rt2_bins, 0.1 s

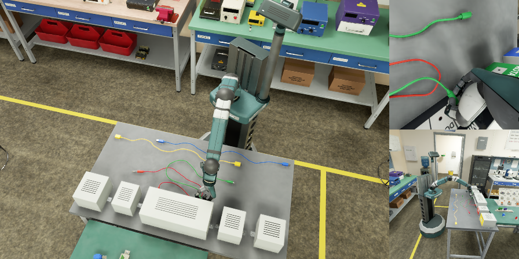R 699 329 892, 70 -26 -66, -35 68 -64, 2, tips 18 33 107, 19 57 109, 6 44 65. Base. Camera 1216 769 2369, -45 -41 -79, -68 73 0

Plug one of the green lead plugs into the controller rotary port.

0 127 127 128 127 131 126 255 128 130 128 129 126 127 128 128 128 128 128 128
